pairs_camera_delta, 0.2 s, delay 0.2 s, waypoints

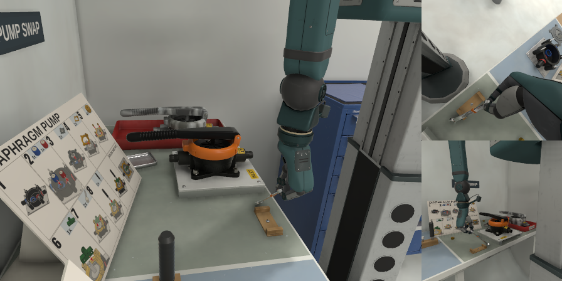R 157 108 665, -24 50 83, 24 86 -45, 0, tips 14 41 123, 17 53 124, 7 45 63. Base. Camera 478, 4 -92 -39

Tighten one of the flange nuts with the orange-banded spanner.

position x=-1 y=-1 z=+0 rotation rx=+0.0 ry=-0.2 rz=+0.0 grip=+1 thumb thumb_x=+2 thumb_y=+12 thumb_z=-4 index index_x=+3 index_y=-12 index_z=-4 middle middle_x=+0 middle_y=+0 middle_z=+0 | base forward=+0 left=+0 turn_left=+0.0
